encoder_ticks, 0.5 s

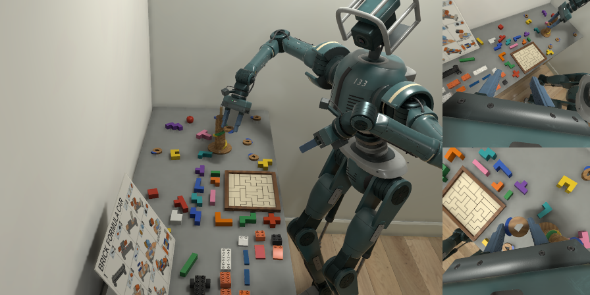R joints 101 90 -117 124 -103 50 7, 398 -342 164, 38 22 -90, 49 -87 0, 48. L joints 82 77 -59 114 -59 73 -31, 419 235 394, 24 -66 -71, -94 -34 0, 62. Torso joints 435. Base. Camera 1231 1304 1135, -38 -78 -50, -91 42 3
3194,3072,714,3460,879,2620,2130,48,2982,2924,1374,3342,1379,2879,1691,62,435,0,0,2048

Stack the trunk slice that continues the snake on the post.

3198,3087,752,3514,759,2712,2460,39,2982,2924,1374,3342,1379,2879,1691,62,435,0,0,2048
